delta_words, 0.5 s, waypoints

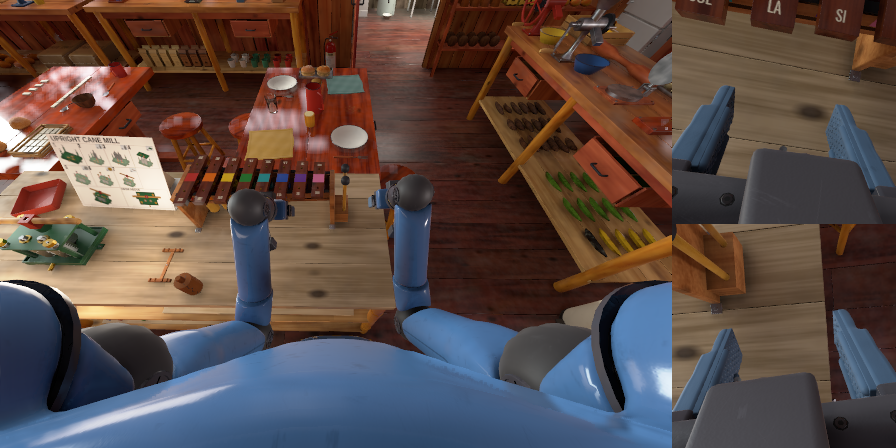R 148 539 424, -5 83 55, 100 0 8, 75. L -175 549 395, 1 83 55, 100 -1 -1, 75. Base. Head 0 57. Camera 1604, 0 84 54, 100 0 0

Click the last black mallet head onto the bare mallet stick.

R right 36 down 6 near 38 tipaway 1 cw 3 L up 1 tipnear 1 B500500500
